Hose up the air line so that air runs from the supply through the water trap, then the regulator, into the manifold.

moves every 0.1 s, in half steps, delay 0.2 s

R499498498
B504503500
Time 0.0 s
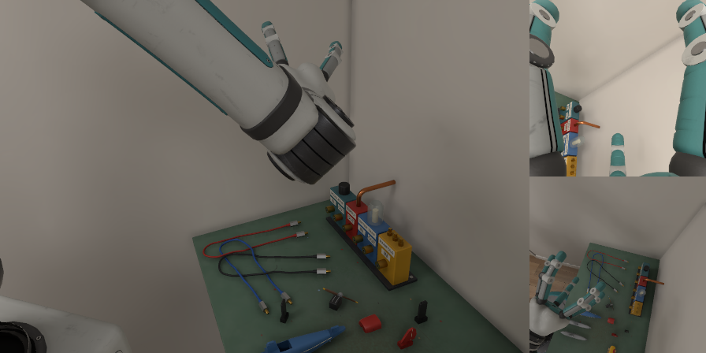C530 R502547395496507600600504504158t500410647i585472647m553573647r447573647l415472647e434474309

B515511500
B527521500
B535527500
B534527500
B525520499
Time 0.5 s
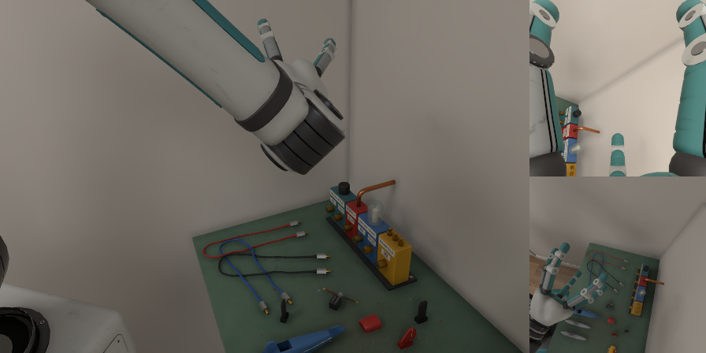C530 R499547403496507600600505504158t500410647i585472647m553573647r447573647l415472647e431474315

R503498492 B511509499
hold
hold
hold
hold
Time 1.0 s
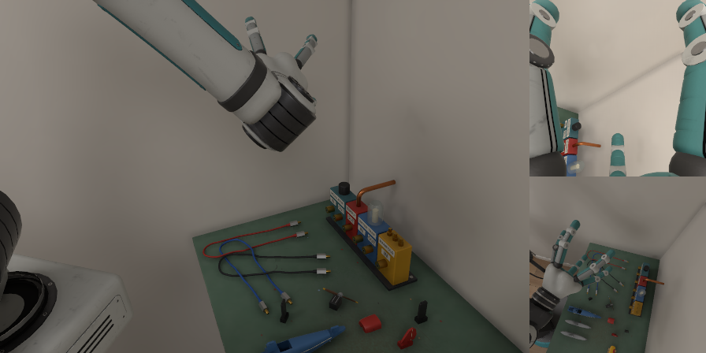C530 R495547414496507600600504503158t500410647i585472647m553573647r447573647l415472647e427474328

hold
hold
hold
hold
R502506499494502507500t500502500i498501500m499499500r501499500l502501500
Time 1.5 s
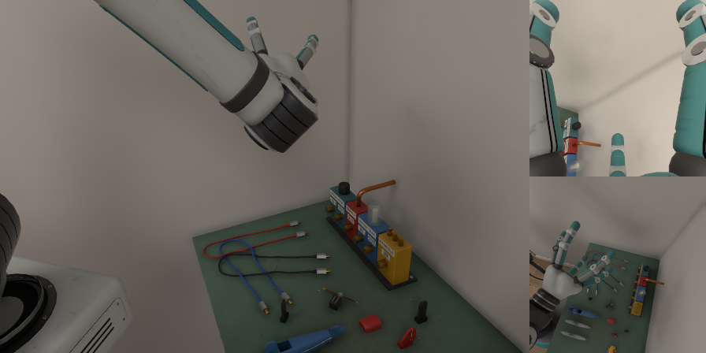C530 R495547414496507600600504503158t500410647i585472647m553573647r447573647l415472647e427474328

R503512503486506513500t500505500i495502500m497496500r503496500l505502500
R503520507477510521500t500508500i492503500m495493500r505493500l508503500
R504528509471514528500t500510500i491503500m494492500r506492500l509503500
R506532508470520531500t500509500i491503500m494492500r506492500l509503500
R508532507470522531500t500507500i491503500m494492500r506492500l509503500
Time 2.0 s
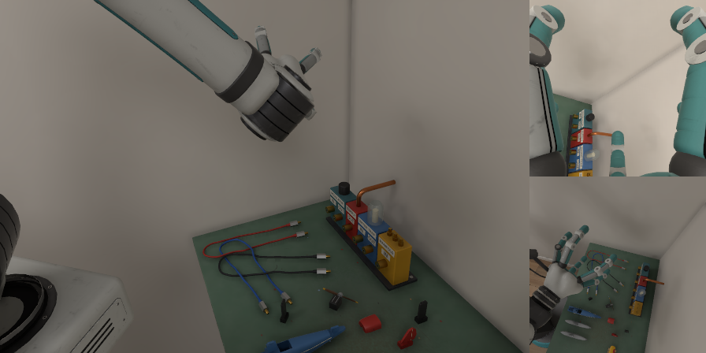C530 R496551415500519598599516497149t500417647i578475647m548567647r452567647l422475647e424473327

R507534510469524529500t500506500i490503500m494492500r506492500l510503500
R507536510471528528500t500506500i490503500m494491500r506491500l510503500
R507536510473532527500t500506500i490503500m494491500r506491500l510503500
R507536510475534527500t500507500i491503500m495492500r506492500l509503500
R508538512478536523500t500508500i496501500m498497500r502497500l504501500
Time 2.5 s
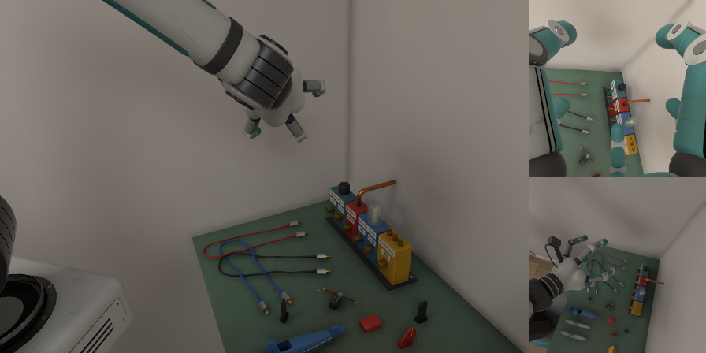C530 R498562418512546588587538468120t500429647i563479647m539554647r461554647l437479647e418472326

R509540511479538521500t500508500i497501500m498498500r502498500l503501500
R509542511482542519500t500501500i493502499m495494499r505494499l507502499
R508544514483544516500t500516498i471509494m482475494r518475494l529509494
R506542513488542512500t500499500i501500500m500501500r499500500l499500500
R507538510491542509500t500499500i508497501m505507501l492497501
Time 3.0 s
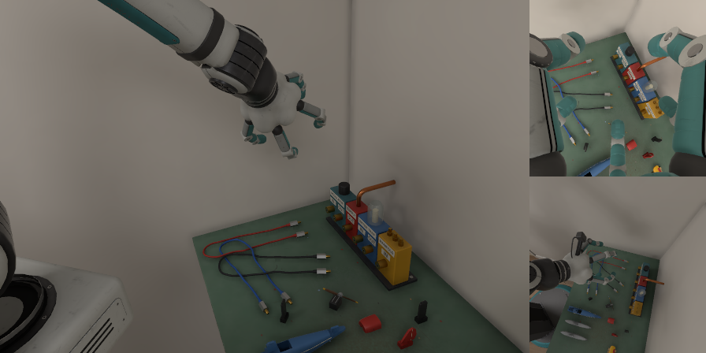C530 R501573421529565570561544434099t500438647i553483646m533545646r468545646l447483646e417472327

R509542509494544507500t500502500i508498502m505507502r495507502l492498502
R508546514497546503500t500503500i503499500m502503500r498503500l497499500
R508546512500544500500t500499500i503499500m502503500r498503500l497499500
R507540510503540497500
R507536510506536495500i503499500l497499500
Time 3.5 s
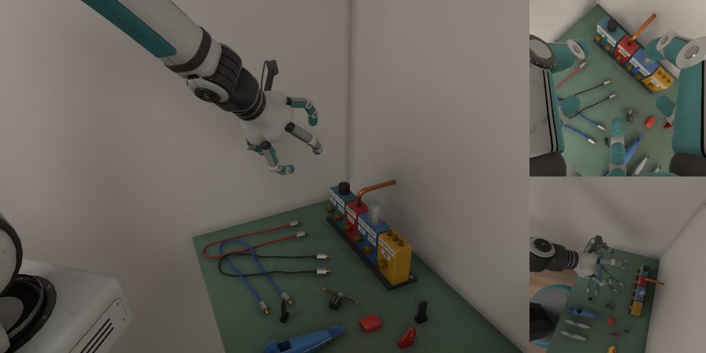C530 R504585424548572550526542413094t500445647i552483647m532545647r468544647l448483647e421473334

R507540510512536492500m501501500
R509548511517540488500
R510552513521540484500
R511554515525538482500
R509552511529534481500
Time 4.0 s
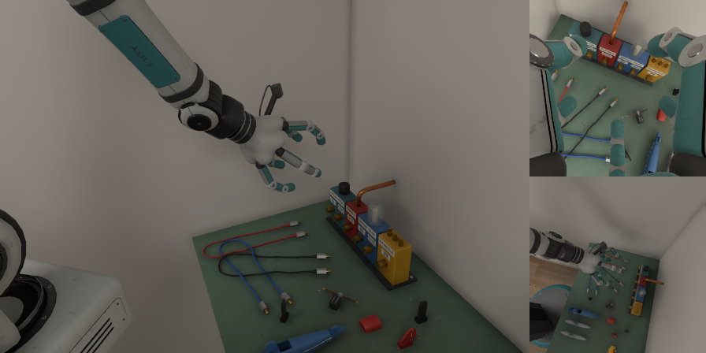C530 R506597427568564536499550413101t500442647i555482647m534547647r465547647l445482647e427477348

R507548510533528481500
R506536508529518482500
R506526504521512488500
R502514499513506494500
R501504497
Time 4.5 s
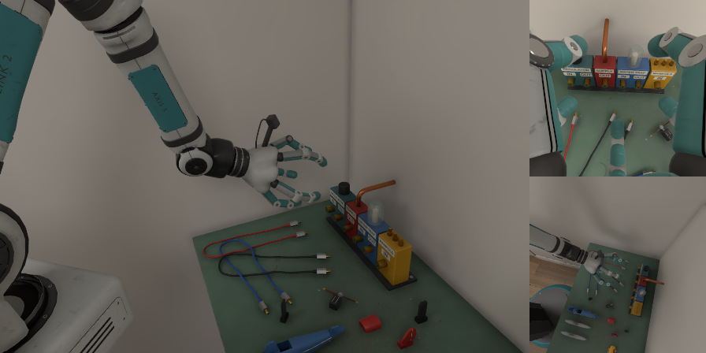C530 R509609430585543530489571431101t500441647i556482647m534547647r465547647l445482647e435489369

hold
hold
hold
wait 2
R502498495
hold
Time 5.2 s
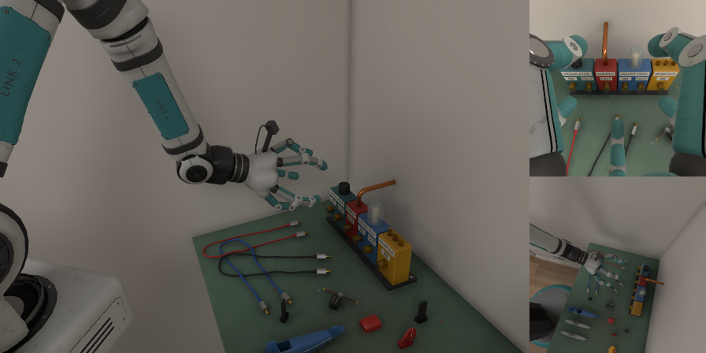C530 R509610430586541530489574434101t500441647i556482647m534547647r465547647l445482647e436492372

hold
R499498498
hold
R498500496503504501500t500503500i497501500m498498500r502498500l503501500
R492506493506512504500t500506500i494502500m496495500r504495500l506502500
R486514489510522507500t500509500i491503500m495492500r506493500l509503500
R480520485514534511500t500510500i490503500m494491500r506491500l510503500
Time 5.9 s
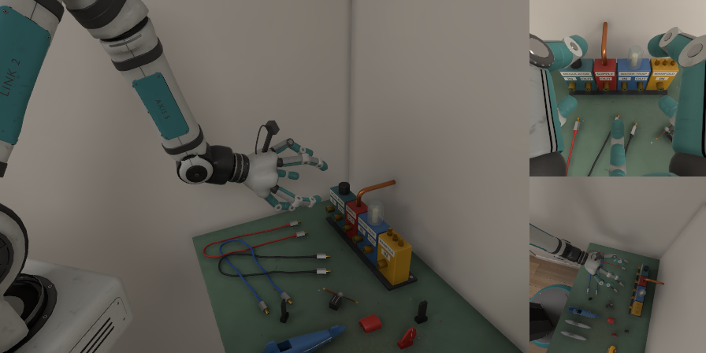C530 R509610430586541530488574434100t500442647i555482647m534547647r466547647l445482647e436492372

R477526482517542514500t500511500i489504500m493491500r507491500l511504500
R474528481520544515500t500511500i489504500m493491500r507490500l511504500
R474530481521544517500t500511500i489504500m493490500r507490500l511504500
R474528481521546517500t500511500i489503500m493490500r507491500l511503500
R476528480521546517500t500511500i489503500m493490500r507491500l511503500
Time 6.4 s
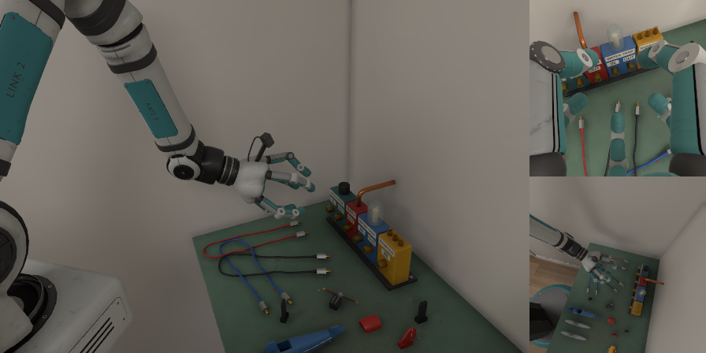C530 R504616426588547509462579452069t500458647i541487647m525535647r475535647l459487647e432495378

R476528480519546518500t500511500i489504500m493491500r507491500l511504500
R477528478519546518500t500505499i493502499m496494499r504494499l507502499
R477528478520546515500t500515493i480507490m487482490r513482490l520507490
R477528478520546515500t500503500i498501500m499498500r501498500l502501500
R478528479521546517500t500500501i500500501m500501501r500500501l500500501
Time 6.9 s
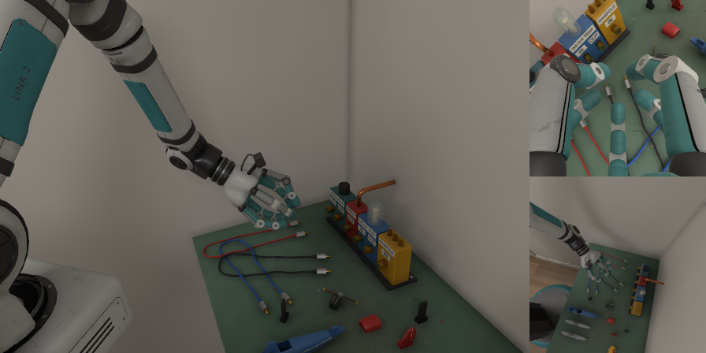C530 R497624420578561484437577489037t500474647i525492647m515521647r484522647l475492647e431498382

R478528479521544517500t500510495i485504492m491488492r509488492l515504492
R477528478521544517500t500498501i503499502m502502502r498502502l497499502
R477528478521546517500t500501500i499500500m499499500r501499500l501500500
R477528478521546517500t500494504i509497505m506508505r494508505l491497505
R477528478521544517500
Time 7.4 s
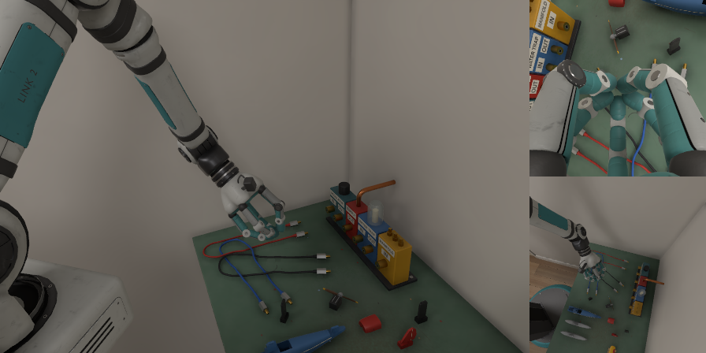C530 R490633415557576468431565531011t500484643i512496641m507510642r493510642l488496641e434500382

R477530478521544517500i504499502l496499502
R475538474519544518500
R474550472518544516500
R473556475517538514500
R477550478514528511500
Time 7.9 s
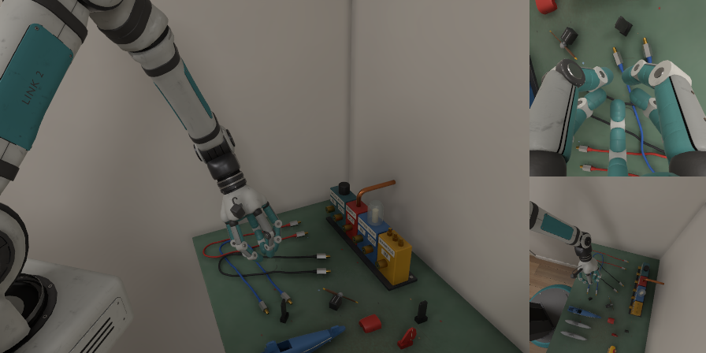C530 R482643408528590466446544571028t500478647i520493646m513518646r487518646l480493646e440502381

R484534483510518507500
R494514492503510503500
hold
hold
R504508489506500504500
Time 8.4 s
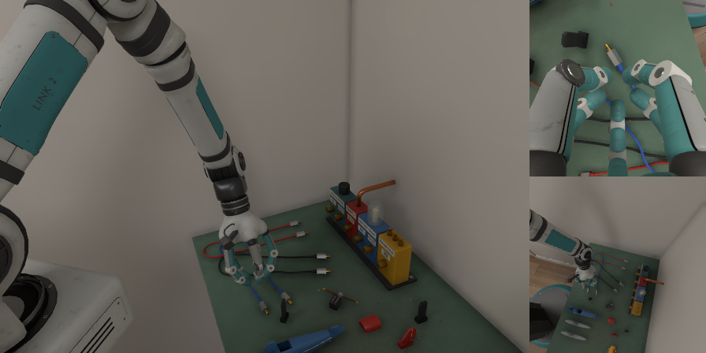C530 R477653404515594469458535584028t500478647i521493646m513518646r487518646l480493646e444504382

R507520481514500507500
R512532473519500509500
R514536467522500510500
R513536470519500509500
R509530481514502507500
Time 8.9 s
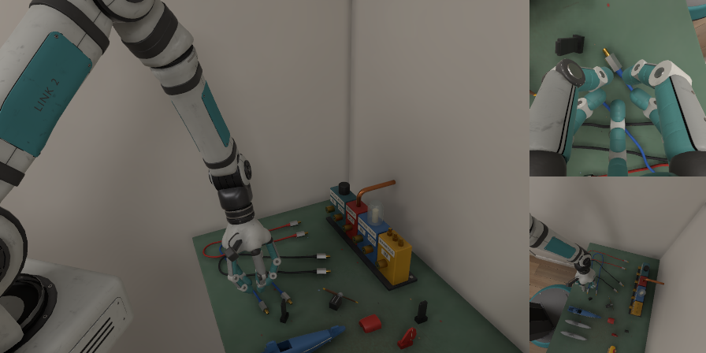C530 R478657402511597477458526587028t500478647i521493646m513518646r487518646l480493646e448504380

R504524489508502503500
R502520495
R499518498
R499516498
R499512498
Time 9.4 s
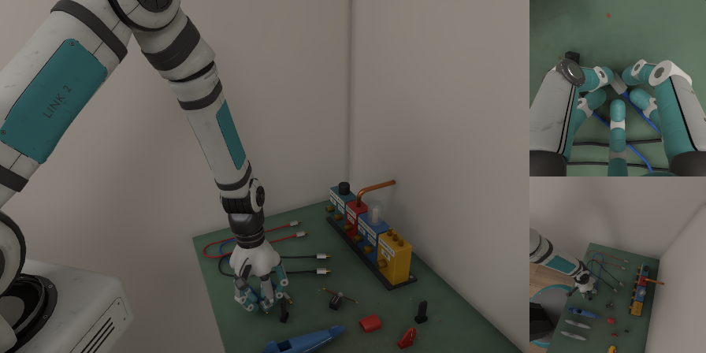C530 R480665398506599487457514589028t500478647i521493646m513518646r487518646l479493646e454508378

R499510498t500501500i499500501m499500501r501500501l501500501
R500508496498500501500i496501500m498498501r502498501l504501500
R501506493496500500500m497499501
R502504490i495502500m497498501r503498501l505502500
R502500490i495502500m497498501r502497501l505502500
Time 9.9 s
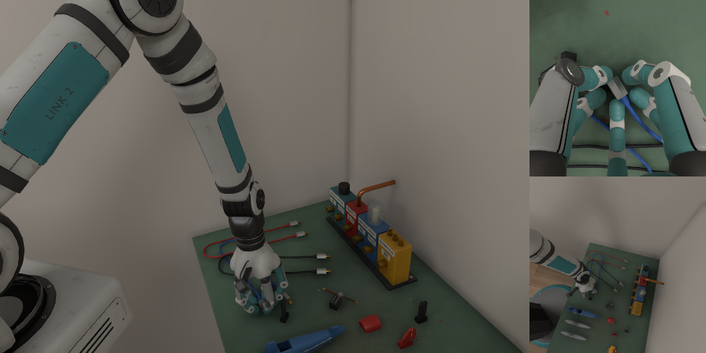C530 R480667398506599488457514589026t500477647i520493647m513515646r488516646l480493647e455509379

R500498491i495502500m500501501r502497501l505502500
R500496491i495502500r500499500l505502500
R499494494497500497500i499500500l505502500
R499488498494500496500t500505498i493502496m496494497r505494496l506502497
R498484501486500493500t500513494i483505489m489485490r512484490l516505489
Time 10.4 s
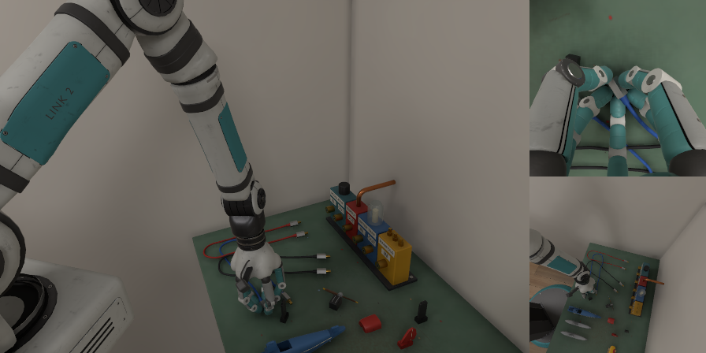C530 R481666397506599486457516589023t500478647i514496648m511516647r490514648l487496648e455508378

R498482501481500491500t500519489i474508480m483477482r517477481l525508480
R498486501486500493500t500517489i472510478m482477480r518477479l526509478
R500490500491500495500t500512492l524509480
Rt500510494i474510480m483481482
Rr517480481
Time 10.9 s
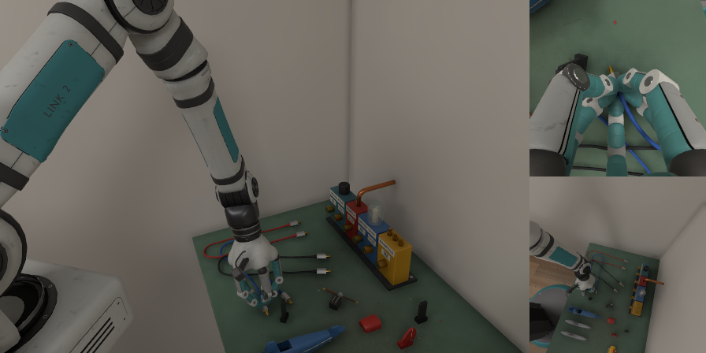C530 R481663397512596475459527587007t500489641i510496645m509509644r492508645l492497645e451508381

hold
hold
hold
R499486498499492498500
R497472497496484495500
R495456498492476493500
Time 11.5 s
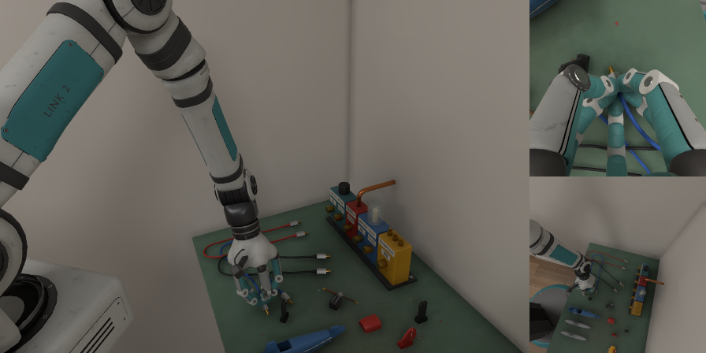C530 R481662397513596473458530586007t500490642i510496645m509508644r492507645l492497645e451508381

R496444500491470491500
R496438500491466489500
R497436497489464490500
R497438497489464490500
R497438497489466490500
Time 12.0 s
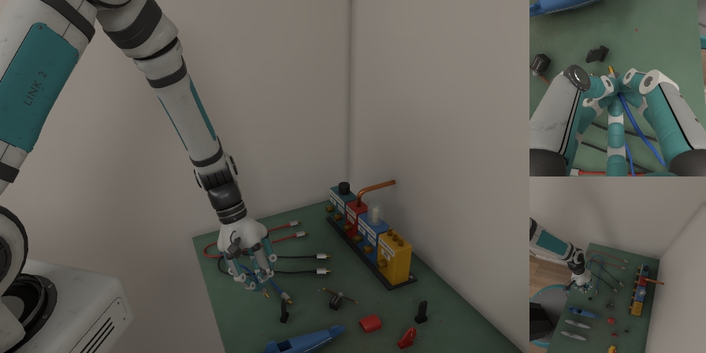C530 R480649397528592472441539570006t500490642i510496645m509508644r492507645l492497645e443500378

R495438498489466490500
R496440502489464490500
R498450514490464487500
R498462534492466486500
R499480562494466487500
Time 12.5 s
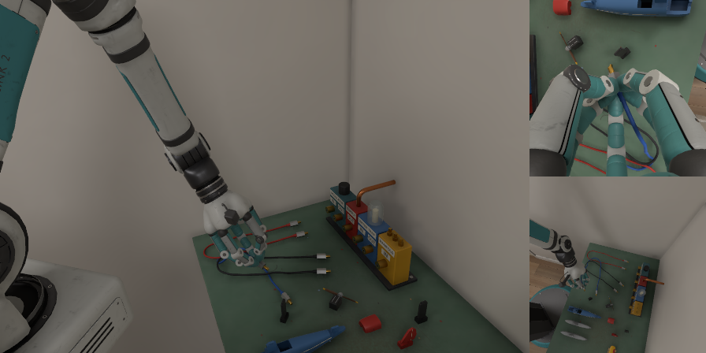C530 R480633397545586475426552543006t500490641i510496645m509508644r492507645l492497645e433490370

R504496586496464486500
R505506599496464486500
R505510605498466486500
R504512608500466485500
R506514607500466485500
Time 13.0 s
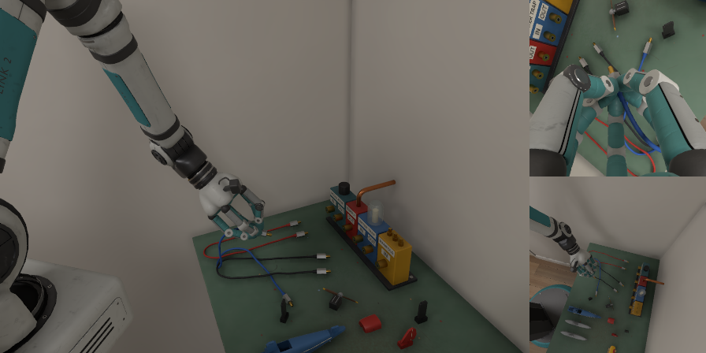C530 R480630418562578488424563516006t500490641i510495645m509508644r492507645l492497645e427492376

R515520603501466487500
R531528594501466487500
R555540569501470488500
R579552544502476490500
R592560524503480492500
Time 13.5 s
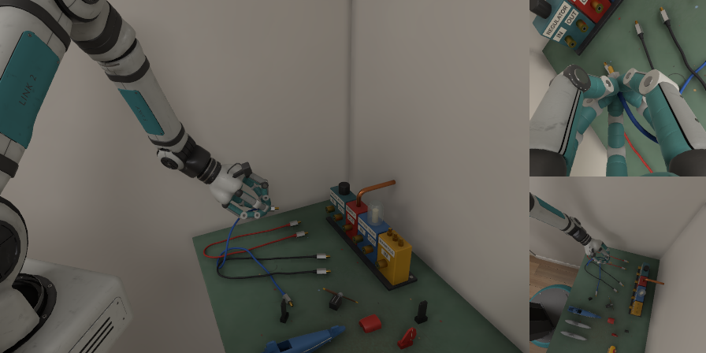C530 R485636446572569508432572493006t500490641i510495645m509508644r492507645l492497645e426504388

R594560515503480492500
R591558512504482494500
R584554511502484495500
R567542507502488495500
R547528503503492497500
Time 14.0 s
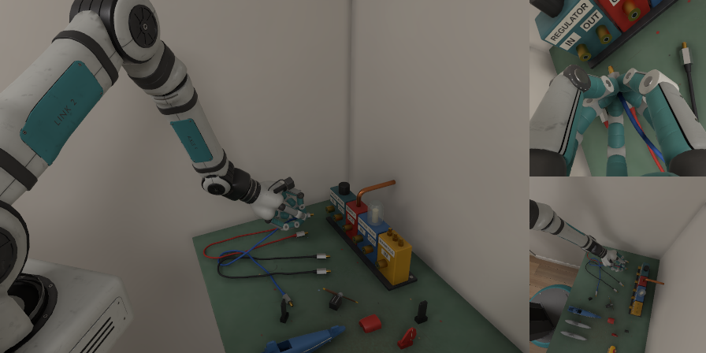C530 R508651454574564522439577482006t500490641i510495645m509508644r492507645l492497645e441520395

R526514499
hold
hold
hold
R513500501501498497500
R523500503501496497500
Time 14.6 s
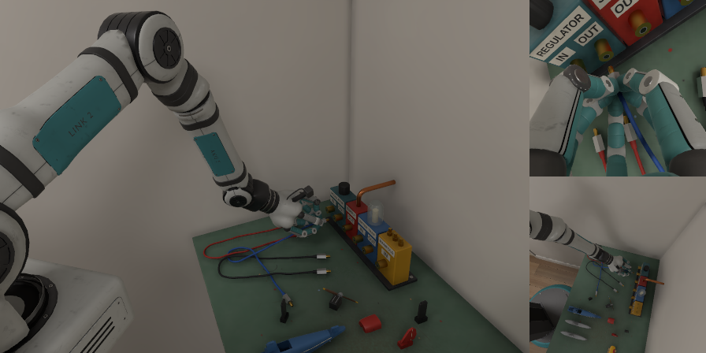C530 R517657455574562526442579480006t500490641i510495645m509508644r492507645l492497645e448528395

R523500503
R516498502
R514498502501500497500
R514496502
R520496504
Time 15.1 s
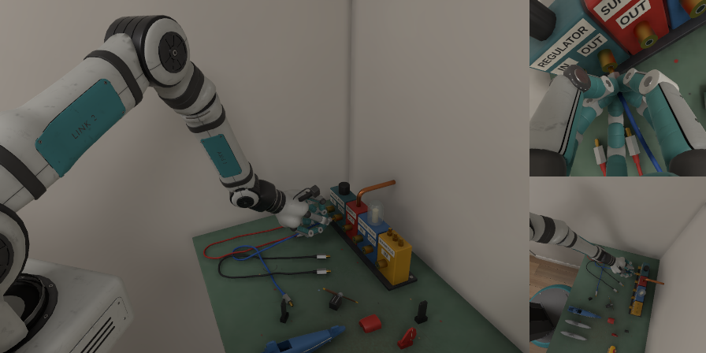C530 R521657456574561527443579479006t500490641i510495645m509508644r492507645l492497645e450530395

R525494506
R530494508
R533492509502500499500l525508481
R527494507
hold
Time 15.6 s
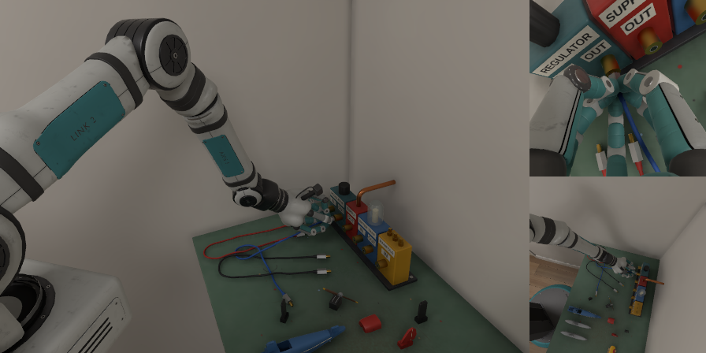C530 R523656457575561527443580479006t500490641i510496645m509509644r492508645l492497644e451531395

hold
R515496504
R504498500
R497498499
R494498496
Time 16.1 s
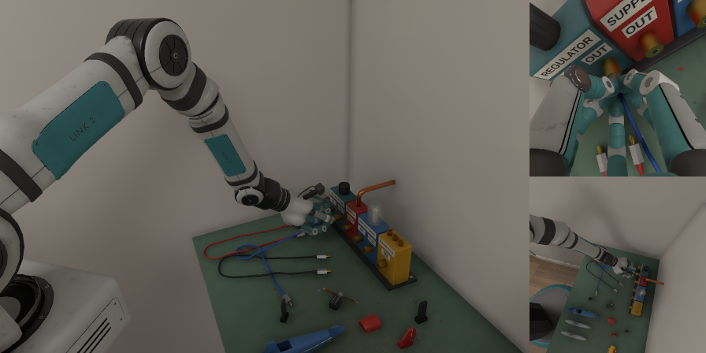C530 R523656457574561528443579478006t500491641i510497645m509509644r492508645l492498645e451531394

R494498496t500509494
Rr518480481
hold
hold
R498498496t500507495i476509482m484484485r516483483l522508483
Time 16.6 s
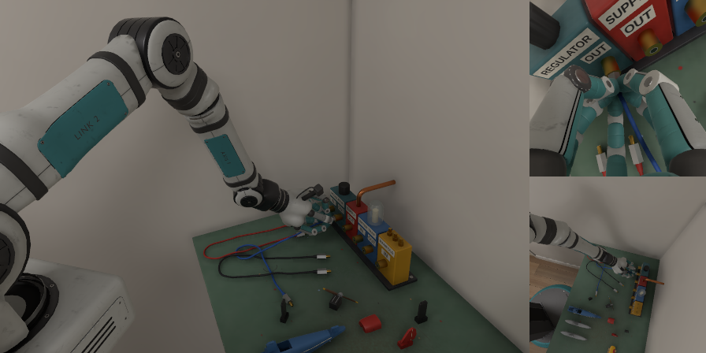C530 R523656457575560528443580479005t500491641i510496645m509508644r492507645l491497645e451530395

R501498497t500499500i489504492m492494494r508494493l509503492
R501498497t500491504i505499499m500506501r499507500l494498500
Rt500489505i511498501m504510503r496511502l488497502
Ri512497501m503511502r496512502l487496502
R497496497498498501500i508498502m503509502l491497502
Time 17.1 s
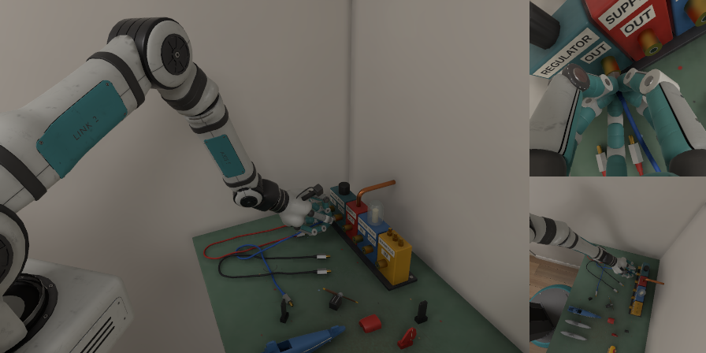C530 R523656457575560528444580479009t500487642i511495645m510508644r491508645l490496644e451530395

R491478495493490499500m501503501r498503501l497499501
R485456491485480496500t500499500i500500501r499500500
R479432487474466492500m500499500r500499500
R476424486465456490500
R481444487460450489500
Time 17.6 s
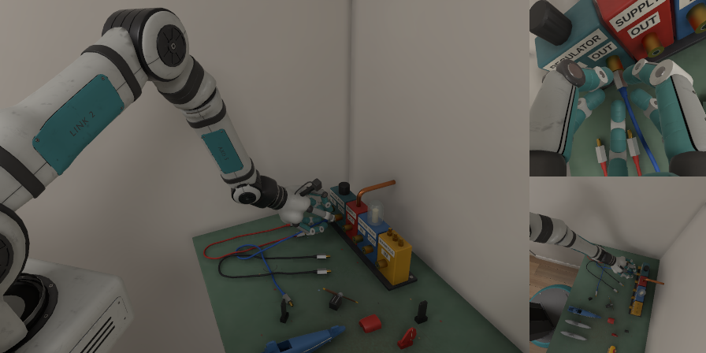C530 R521652456574561530446579471029t500478647i522493647m513519647r487519647l478493647e450526393

R491474489458448488500
R497492488457446487500
R500496489456446485500
R497498488458444484500
R497498488458444484500
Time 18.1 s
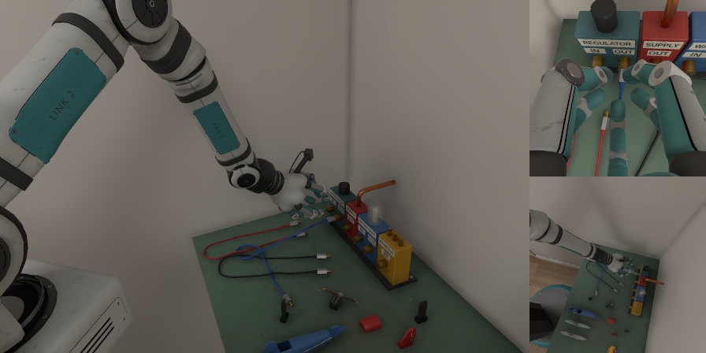C530 R517641454565566538479564426029t500478646i521493647m513518647r487518647l479493647e449512385

R497498488460444483500
R498498490461442480500
R500498489461442480500
R498498490461442482500
R498498490463442481500
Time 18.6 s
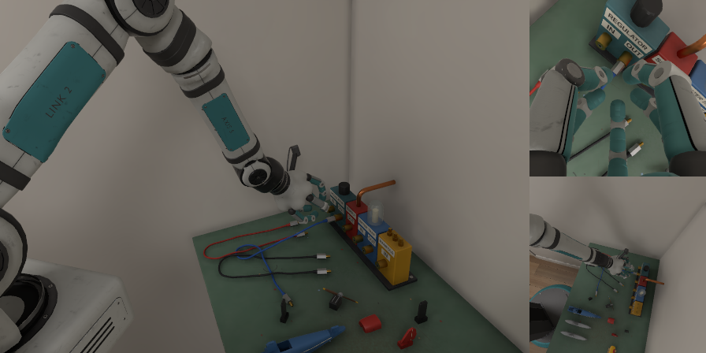C530 R516641451555572543531530410028t500478646i521493647m513518647r487518647l479493647e451509381

R497500488464440479500
R497498488464440479500
R498498490464440479500
R498498490465440481500
R498498490467440480500
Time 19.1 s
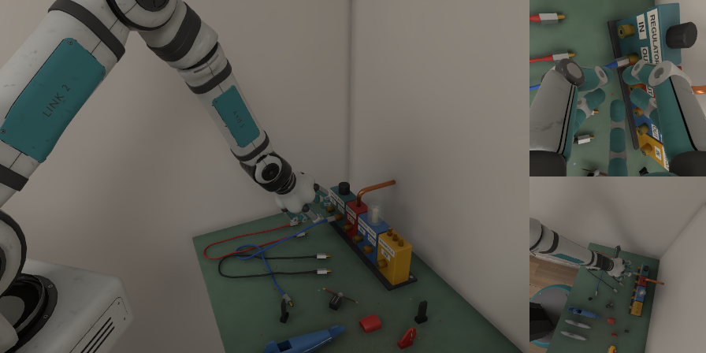C530 R515641449544578544580488441028t500478646i521493647m513518647r487518647l479493647e453506377

R498498490468438477500
R498498490468438477500
R498498490467438480500
R498498490467438480500
R498498490469438479500
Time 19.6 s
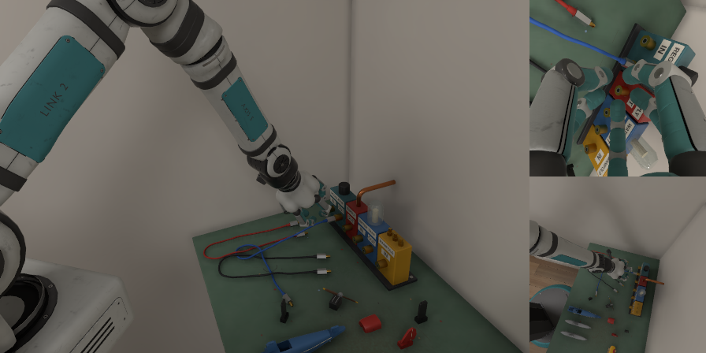C530 R514642447537583542592462494028t500478646i521493647m513518647r487518647l479493647e454506376

R496498491469438479500
R496498491469438481500
R496498491469438481500
R498498490471436480500
R498498490471436480500
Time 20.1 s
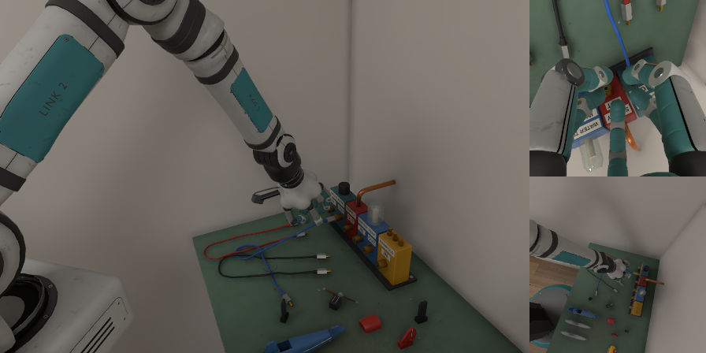C530 R513642445531588536569454556028t500478646i521493647m513518647r487518647l479493647e454505375

R498498490469436481500
R497498493468436482500
R497498493468436483500
R496500491470436483500
R496500491470436483500
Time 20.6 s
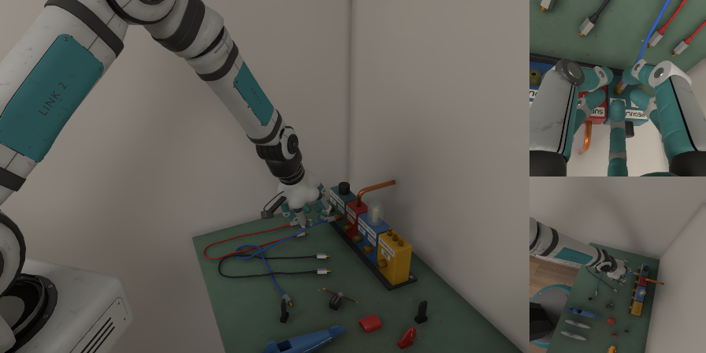C530 R512642442528592528516467593028t500478646i521493647m513518647r487518647l479493647e454505375

R496498491469436485500
R497498493467436486500
R497500493467438486500
R494504492467438486500
R493510490468438488500
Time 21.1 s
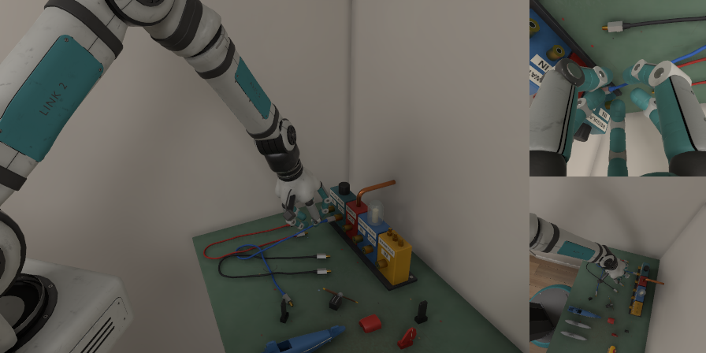C530 R512642440528594517456497590028t500478646i521493647m513518647r487518647l479493647e453506377

R493520490467438491500
R493530490465440491500
R492536488464442494500
R492534488467446495500
R493528490474458496500
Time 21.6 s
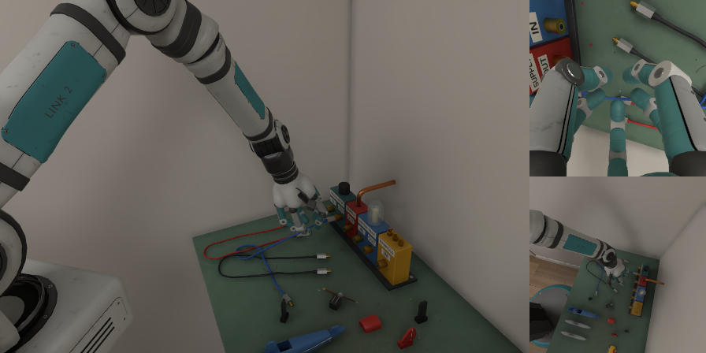C530 R510647438531595505416525548028t500478646i521493647m513518647r487518647l479493647e452509381

R495518494481472497500
R498508495490486498500
hold
hold
hold
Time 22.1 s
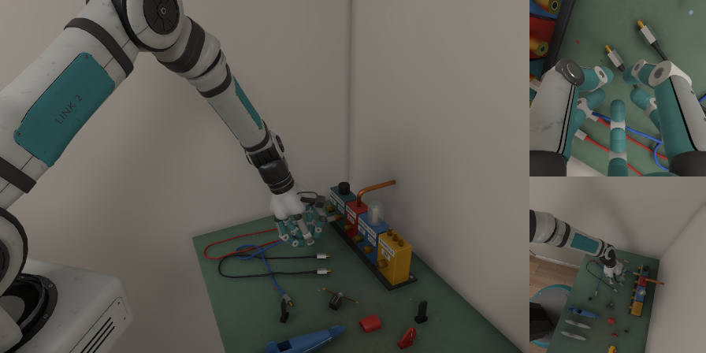C530 R509653436534594496407534511028t500478646i521493647m513518647r487518647l479493647e452515385

hold
hold
R498498501
hold
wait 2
R506508495501498506500
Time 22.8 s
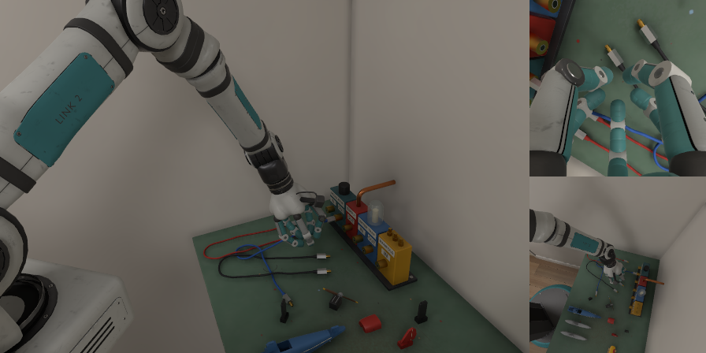C530 R509653436534594496407534511028t500478646i521493647m513518647r487518647l479493647e452515385

R516520493502496514500
R527530492503496521500
R532536492502496523500
R527536492503496521500
R517530494503498516500
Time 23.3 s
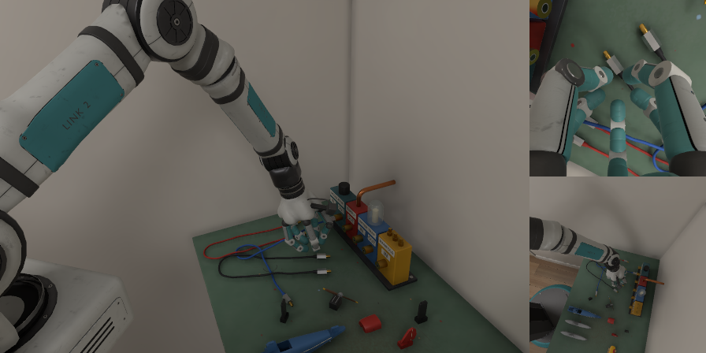C530 R513658435524597497403524509028t500478646i521493647m513518647r487518647l479493647e457518385

R509524496
R503520497
R499518498
R499514498
R497514499501498502500
